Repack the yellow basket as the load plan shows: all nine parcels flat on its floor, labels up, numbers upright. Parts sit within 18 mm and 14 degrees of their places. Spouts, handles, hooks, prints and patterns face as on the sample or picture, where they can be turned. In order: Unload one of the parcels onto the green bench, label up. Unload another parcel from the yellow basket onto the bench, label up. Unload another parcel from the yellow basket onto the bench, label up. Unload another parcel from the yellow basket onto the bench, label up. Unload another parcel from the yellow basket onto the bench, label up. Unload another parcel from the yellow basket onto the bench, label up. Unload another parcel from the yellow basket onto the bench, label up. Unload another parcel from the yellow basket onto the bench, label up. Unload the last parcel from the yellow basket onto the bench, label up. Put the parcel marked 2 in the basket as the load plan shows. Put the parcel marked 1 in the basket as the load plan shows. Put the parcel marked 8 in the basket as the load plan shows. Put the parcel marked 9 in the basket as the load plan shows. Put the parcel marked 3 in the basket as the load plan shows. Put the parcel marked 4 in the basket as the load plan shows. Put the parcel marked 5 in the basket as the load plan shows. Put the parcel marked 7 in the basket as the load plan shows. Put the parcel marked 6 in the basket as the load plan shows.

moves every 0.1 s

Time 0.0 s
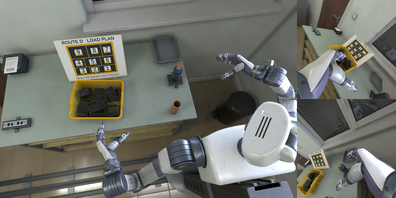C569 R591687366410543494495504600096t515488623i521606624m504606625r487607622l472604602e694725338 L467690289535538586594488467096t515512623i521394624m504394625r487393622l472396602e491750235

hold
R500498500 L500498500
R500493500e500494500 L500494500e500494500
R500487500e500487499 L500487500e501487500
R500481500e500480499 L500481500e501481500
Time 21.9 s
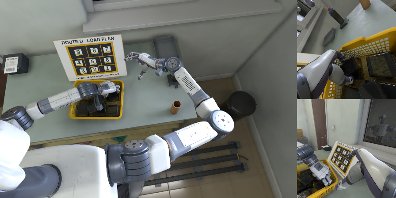C569 R482700371431571486445462574096t515488623i523606624m506606625r490540566l478539559e568668289 L447749356492598515412500452048t515486625i523423626m506423625r490460566l478461560e356696301

R487497501485501502500 Lt500496500i500505500m500505500
R487497500485501502500 L500501500t500501500i500506500m500500499
R487497500485501502500 Lt500495499i500502499m500503499
R487496500485501502500 Lt501484498i500506499m500507498r500500498l501500498
R487496500485501502500 L500499500t502473495i499510498m499511497r500500497
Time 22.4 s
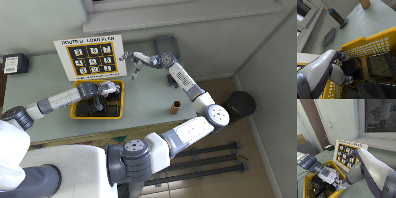C569 R476699370428563470448480583096t515488623i523606624m506606625r490540566l478539559e565669296 L447750356492598515412500452045t515485624i524425625m507425625r490460566l479461559e356696301

R487497500485501502500 L500489500t502473494i499512498m499512497l501500497
R486497499485501502500 L499477500t502473493i499514497m499514496r500500497
R487497499486501502500 L497464501500498496500t502474494r500500497l501500497
R487497499486501502500 L494458501500496492500
R487497500485501502500e493499512 L491462500500494488500i498514497r500500497l500500498e479493495
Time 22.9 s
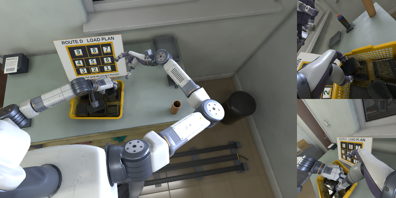C569 R468696370425549455450503586096t515488623i523606624m506606625r490540566l478539559e562670301 L446734356499599515414507449043t515484624i524426625m506425625r490460561l479461555e352693302

R486497500485501502500e493499511 L489469499500492485500t502473494l500500498
R486497500485501502500e492501511 L488474500500491484500
R487498499485501502500e492501511 L488476500500492484500r500499498l500499498
R487498499485501502500 L489476500500492484500
R487497499485501503500 L489476499500491483500
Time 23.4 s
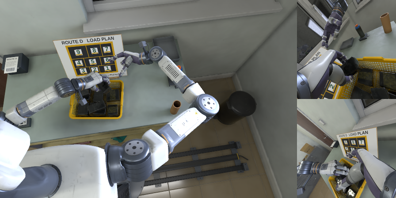C569 R461694369423532445451525583096t515488623i523606624m506606625r490540566l478539559e558670307 L441720356525595518429530437043t515484624i523426625m506426625r490459558l479460552e340694294

R486497498485501503500 L489476499500491483500t501473494r500499499l500499499
R487497499485501502500 L489477499500492484500
R487497499485501502500 L489477500500492484500
R487498498485501502500 L489477500500491484500r499499499l500499499
R487498498485501502500 L490477499500491484500
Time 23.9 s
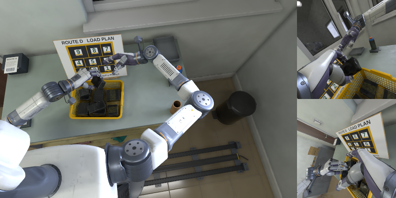C569 R454692368421513440451545574096t515488623i523606624m506606625r490540566l478539559e554672311 L436708356549584524451548427043t515484624i523426625m506426625r490458556l478458551e334699283

R486498499485501502500 L490476499500492483500
R486498499485501502500 L489476499500492483500
R486497498485501502500 L489477499500491484500
R487497498485501502500 L490478499500491484500
R486497497485501502500 L491478499500491484500
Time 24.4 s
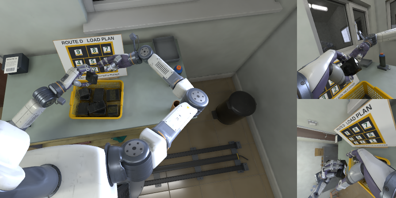C569 R447690367420493441450562560096t515488623i523606624m506606625r490540566l478539559e549673314 L431695356567567533480559422043t515484624i523426625m506426625r490458556l478458551e335706271

R482497494487501502500e493500507 L491477499500492484500
R478496490489501502500 L490478498500492484500
R479496488 L492483499500493487500
R484497489498500500500 L495489499500495491500
R492498494 L498493500
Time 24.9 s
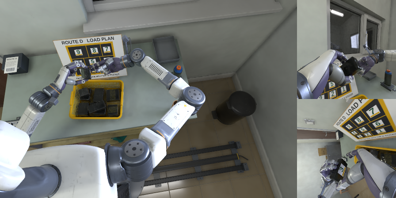C569 R437688362419484443449569552096t515488623i523606624m506606625r490540566l478539559e547674316 L427685355576550541502561421043t515484624i523426625m506426625r490458556l478458551e342715262

hold
L500500501500500500500
hold
hold
L500500499
hold
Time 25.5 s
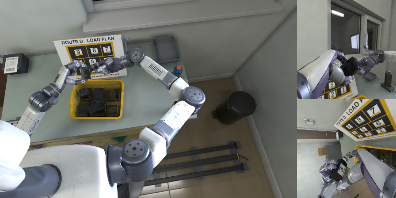C569 R437688362419484443450569552096t515488623i523606624m506606625r490540566l478539559e547674317 L427685356576550541503561421043t515484624i523426625m506426625r490458556l478458551e342715262

L501500499
hold
hold
hold
R492497493499499502500t500505501i500492501m500495500
R484494486499499503500
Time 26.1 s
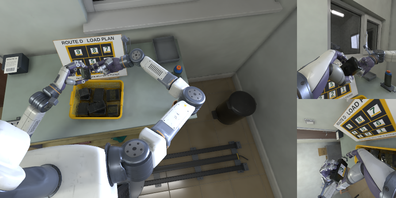C569 R437688362419484443449569552096t515488623i523605624m506606625r490540566l478539559e546674317 L428685355576550541503561421043t515484624i523426625m506426625r490458556l478458551e342715262

R482495485499499503500i501493501m500495500
R487497490t500507500i501495500m500495500
R492498495i500499500m500495500
Rt500506500m500495500
Rt500506500i500501500m500495500
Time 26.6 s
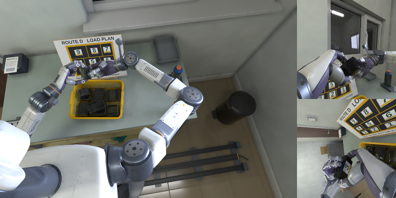C569 R430686356421481442446568551084t515498624i524597625m506598625r490540566l478539559e545675317 L427685355576550541503561421043t515484624i523426625m506426625r490458556l478458551e342715262

Rt500507500m501500500
Rt500511501i500494501m500495500r500500499
Rt500520501i499488502m500489500r500500497l501500497
Rt501528500i499483502m500484500 L500500500
Rt501528499r500500497
Rr500500497l501500498
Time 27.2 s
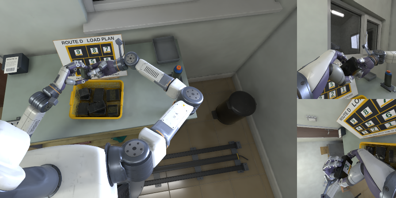C569 R430686356421481442447568551080t515501625i524596626m506596625r490540563l479539557e545675317 L427685355576550541503561421043t515484624i523426625m506426625r490458556l478458551e342715262

R500500499i499485501l501500498
Rr500500497l500500498 Lt501480496i499510498m500511497r500499500
R500499499r500500497l500500498 L500499500t500493499i500503499m500504499
R500497500 L500498500t500501500i500499500m500499500r500501500
R500496500r500501497l500501498 L500497500t500503500i500496500m500497500r500501500
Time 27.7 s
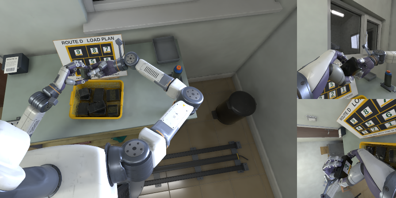C569 R430685356421481442447568551080t515501625i524596625m506597625r491540559l479539554e545675317 L427684355576550541503561421045t515485624i523425625m506425625r490457556l478458551e342715262

R502497501 L498496500t500504500i500495500m500495500
R510501506501500499500 L491493496t500509500i500490500m500489500r500501504l500502504
R518507511502499497500t502528498r499501499l500501499 L484491492500501502500t500506500m500491500l500501503
R521512510506498492500 L484501493501504508500t500503500i500495500m500495500r500501507l501502506
R519515506509498487500e508483501 L487512497502507513500l501500503
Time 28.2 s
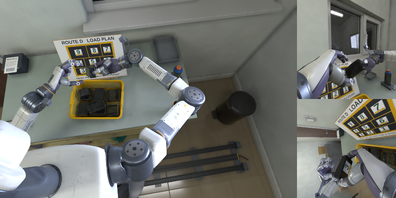C569 R437688359421487440449568553080t515501625i524596625m506596625r490542557l478541552e547674317 L422682353574554540498562421064t515493624i523415625m506414625r490459561l478460554e334710262

R518516504511497484500r500501499l500501499e508480502 L491520501502508516500t500499500r500500504l500500503
R517517502511497484500e507482501 L493522502502508517500r500500502l500500502
R517517502511497484500 L494522502502508517500r500500502
R517517502511497484500 L494522502502508517500
R517517502511497484500 L494522502502509517500l501500501
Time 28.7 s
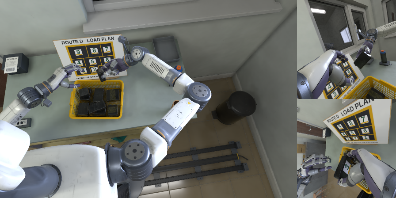C569 R446698361425522437466569564080t515501624i524596625m506596625r490542556l478542551e550665317 L418694353560573532468559426063t515492624i523415625m506414625r490460565l478460558e320695267

R517517502512497483500 L494522503502509517500
R516517501512497483500 L494522503502508517500
R515517501511497484500 L495522502502508517500l500501501
R516518501511497484500 L495522501502508517500
R516518501511497484500 L495522501502509517500
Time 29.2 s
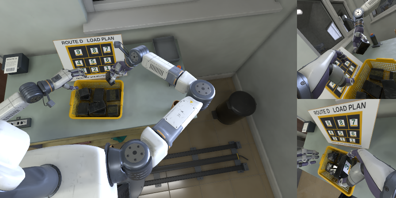C569 R455708362440555442482561577080t515501624i524596625m506596625r490542556l478542551e552659317 L414707354540587528441548435063t515492624i523415625m506414625r490460566l479461560e316684274

R516517501511497484500 L495523502502509517500
R515517501511497484500 L495523502502508517500
R515518501511497484500e500492502 L495523501502508517500e503492513
R515518500511497483500t503528498m499486499r500501500 L495523501502508517500e504492514
R515518501512497483500 L495523501502508517500
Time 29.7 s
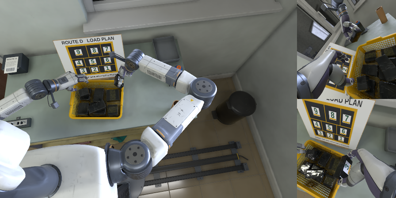C569 R464719363463580453494548588080t515501624i524596625m506596625r490543556l478542551e553656317 L410719355515595527420528447063t515492624i523415625m506414625r490460566l479461560e317680281

R515519500512497484500 L495524501502509517500
R515519500511497484500 L496523501502508517500
R515519500511498484500 L496522501502508516500
R515519501511497484500 L496518501502506513500
R515520500511497483500 L497513501501505509500
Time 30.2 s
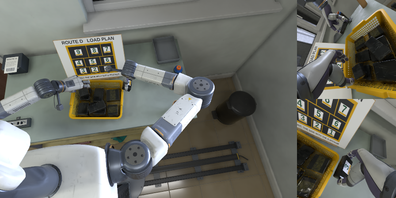C569 R473729364490595471501529596080t517501624i523596625m506596625r490543556l478542551e551657318 L407731356491595530409504460063t515492624i523415625m506414625r490460566l479461560e321679287

R515520500511497483500t500528499 L499507500501502505500
R515520500511497484500
R515520500511497484500 L500500499500500500500
R515521500511497484500e490509506
R513527500510498485500e488512507
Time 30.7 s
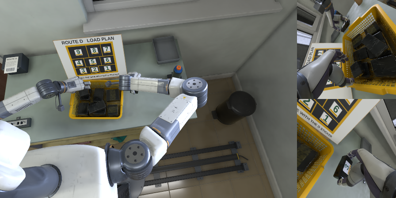C569 R482739365517598489501511599080t516501624i523596625m506596625r490543556l478542551e547661321 L407733356488595530408500462063t515492624i523415625m506414625r490460566l479461560e322679288

R511532501509498487500e487516506
R507535500505499492500e487519504
R503533500e490516502
R501525499
R499515499
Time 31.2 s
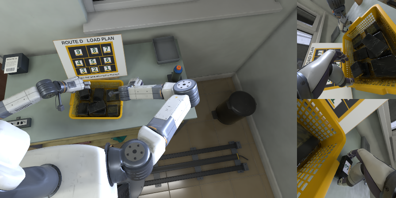C569 R486756366532595499500501600080t516501624i523596625m506596625r490543556l478542551e542669323 L407733356488595530408500462063t515492624i523415625m506414625r490460566l479461560e322679288

R500507500t499529498i500486501 L500500500
R500504499500500500500
hold
hold
R501504500
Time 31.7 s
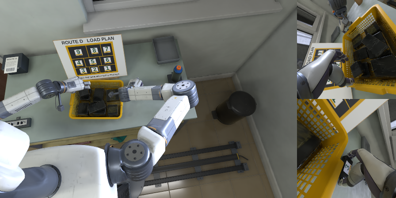C569 R486757366532595501500499600080t514501624i523595625m505596625r490543556l478542551e541670323 L406733356488595530408501462063t515492624i523415625m506414625r490460566l479461560e322679288

hold
L500501502
Rt502529499i500487501m501487500
L501501502
hold
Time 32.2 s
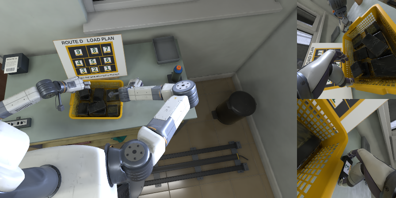C569 R486757366532595501500499600080t514501624i523595625m506596625r490543556l478542551e541670323 L407733356488595530408501462063t515492624i523415625m506414625r490460566l479461560e322679288

hold
hold
Rt501515501i500493501m500493500 L500509501
R501503499t500501500i500501500m500500501 L500518501500501501500
R501502499t500498500i500502500m500502500 L500523500
R501500500t500496500i500504500m500504500 L500522501
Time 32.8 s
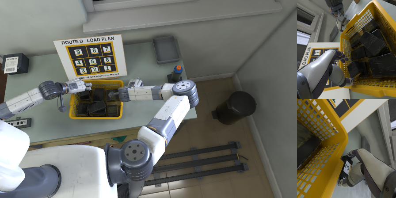C569 R486757366532595500500499600083t514499624i523597625m505597625r490543556l478542551e541670323 L407739356487594530407500463063t515492624i523415625m506414625r490460566l479461560e323682287

R501493500t501491500i500508500m500510500r500499502l500499501 L500519500
R500482500t501489498m501509500r500500504l501497503 L500516499
R500471500t501492499i501505499r500499504l500499504 L500509499
R500465500m501501500r500497504l500499503e509481500
R500468500r500498504l500499505
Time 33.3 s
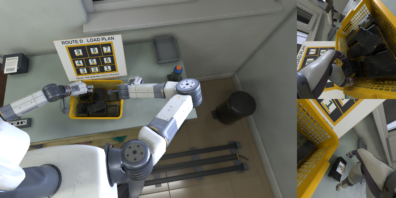C569 R486749366532595500500500600096t515488623i523606624m506607625r490542560l478540554e544665322 L407745356488594530407500463063t515492624i523415625m506414625r490460566l479461560e324684286

R500478500r500499505
R500488500t500501500l501499504
hold
Rr500500501
hold
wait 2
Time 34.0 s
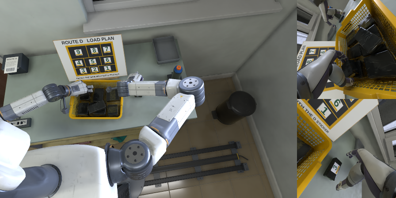C569 R486741366532595500500500600096t515488623i524606624m507607625r490540566l479539559e546662322 L407745356488594530407500463063t515492624i523415625m506414625r490460566l479461560e324684286

hold
R500501500
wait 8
R498497501498500503500t500516502i500486502m500490500 Lt500495500i500505500m500505500
R495495501496501506500t500517502i500484502m500488500
R493491501494503510500i500486501m500489500 Lt500495500i500505500m500505500
